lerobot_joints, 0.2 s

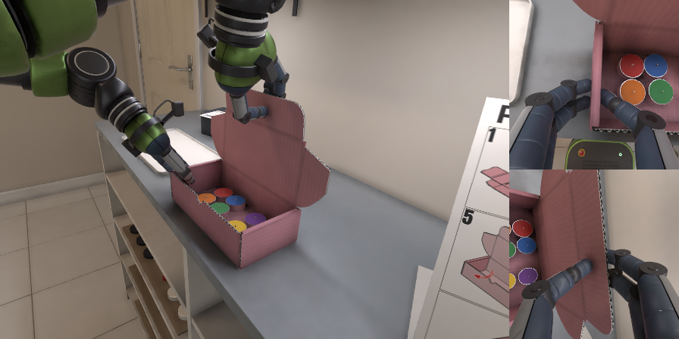R joints -16 6 104 15 -101 5, 577 -25 209, 66 37 -65, 70 -1 71, 2, tips 0 -10 144, 12 12 145, -12 5 146. L joints -7 -13 94 48 -53 64, 494 112 48, 57 -1 -82, -1 -100 1, 4, tips 0 11 145, 12 -10 146, -12 -9 146. Torso joints 823. Base. Camera 277 -385 313, 56 71 -42, 80 -60 5
{"right_j1.pos": -15.8, "right_j2.pos": 6.0, "right_j3.pos": 103.7, "right_j4.pos": 15.4, "right_j5.pos": -101.0, "right_j6.pos": 5.2, "right_grip.pos": 1, "right_thumb_x.pos": 0.0, "right_thumb_y.pos": -10.0, "right_thumb_z.pos": 143.5, "right_index_x.pos": 11.5, "right_index_y.pos": 12.3, "right_index_z.pos": 145.5, "right_middle_x.pos": -11.5, "right_middle_y.pos": 5.2, "right_middle_z.pos": 145.8, "left_j1.pos": -7.3, "left_j2.pos": -12.6, "left_j3.pos": 93.9, "left_j4.pos": 47.6, "left_j5.pos": -52.9, "left_j6.pos": 63.8, "left_grip.pos": 3, "left_thumb_x.pos": 0.0, "left_thumb_y.pos": 11.3, "left_thumb_z.pos": 144.9, "left_index_x.pos": 11.5, "left_index_y.pos": -9.8, "left_index_z.pos": 146.2, "left_middle_x.pos": -11.5, "left_middle_y.pos": -9.2, "left_middle_z.pos": 146.4, "t1.pos": 822.7, "forward.pos": 0.0, "left.pos": 0.0, "turn_left.pos": 0.0}

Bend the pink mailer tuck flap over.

{"right_j1.pos": -17.5, "right_j2.pos": 0.5, "right_j3.pos": 106.6, "right_j4.pos": 12.3, "right_j5.pos": -91.4, "right_j6.pos": 4.2, "right_grip.pos": 0, "right_thumb_x.pos": 0.0, "right_thumb_y.pos": 6.5, "right_thumb_z.pos": 135.9, "right_index_x.pos": 11.5, "right_index_y.pos": 0.2, "right_index_z.pos": 139.6, "right_middle_x.pos": -11.5, "right_middle_y.pos": -9.7, "right_middle_z.pos": 137.8, "left_j1.pos": -7.2, "left_j2.pos": -12.7, "left_j3.pos": 93.9, "left_j4.pos": 47.8, "left_j5.pos": -53.0, "left_j6.pos": 63.6, "left_grip.pos": 0, "left_thumb_x.pos": 0.0, "left_thumb_y.pos": -9.0, "left_thumb_z.pos": 133.8, "left_index_x.pos": 11.5, "left_index_y.pos": 5.9, "left_index_z.pos": 139.6, "left_middle_x.pos": -11.5, "left_middle_y.pos": 7.3, "left_middle_z.pos": 139.4, "t1.pos": 822.6, "forward.pos": 0.0, "left.pos": -0.1, "turn_left.pos": 0.0}
